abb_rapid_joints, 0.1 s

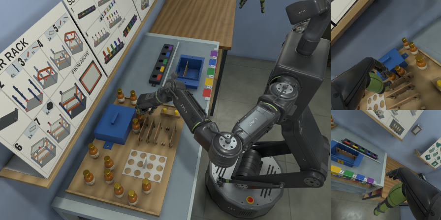R joints 47 100 -1 124 103 -92 33, 313 -372 1168, 0 0 -100, 100 0 0, 96, tips 15 -12 123, 21 106 124, 4 106 125, -13 107 122, -28 104 102. L joints 87 74 -84 110 56 -66 57, 519 382 974, 10 2 -100, -96 -25 -10, 14, tips 15 -32 124, 24 -62 125, 6 -61 126, -10 -40 66, -21 -39 60. Torso joints 388. Base. Camera 112 956 1778, 32 -58 -75, -88 -48 0
T_ROB_R: MoveAbsJ [47.3,100.1,-1.4,124.1,103.3,-91.8,33.3], vmax, fine, tool0;
T_ROB_R: g_MoveTo 96.0;
T_ROB_R: Set_thumb [14.9,-12.0,123.1];
T_ROB_R: Set_index [21.1,105.6,124.2];
T_ROB_R: Set_middle [4.0,106.3,125.3];
T_ROB_R: Set_ring [-12.5,106.7,121.6];
T_ROB_R: Set_little [-28.1,104.3,102.2];
T_ROB_L: MoveAbsJ [87.1,74.4,-84.4,109.6,56.1,-66.0,56.5], vmax, fine, tool0;
T_ROB_L: g_MoveTo 14.3;
T_ROB_L: Set_thumb [15.2,-32.1,124.3];
T_ROB_L: Set_index [24.0,-61.5,125.5];
T_ROB_L: Set_middle [6.3,-61.3,125.5];
T_ROB_L: Set_ring [-9.9,-40.3,66.1];
T_ROB_L: Set_little [-21.4,-39.1,59.7];
Set_torso [388.3];
Set_base [0.0,0.0,0.0];

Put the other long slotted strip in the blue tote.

T_ROB_R: MoveAbsJ [47.2,100.1,-1.4,124.1,103.3,-91.8,33.3], vmax, fine, tool0;
T_ROB_L: MoveAbsJ [85.4,78.8,-83.7,104.7,59.6,-60.2,48.3], vmax, fine, tool0;
T_ROB_L: g_MoveTo 14.4;
T_ROB_L: Set_thumb [15.3,-32.0,124.3];
T_ROB_L: Set_index [24.0,-61.6,125.5];
T_ROB_L: Set_middle [6.2,-60.7,125.7];
T_ROB_L: Set_ring [-9.9,-40.2,65.6];
T_ROB_L: Set_little [-21.2,-39.1,59.8];
Set_base [0.0,0.1,0.0];
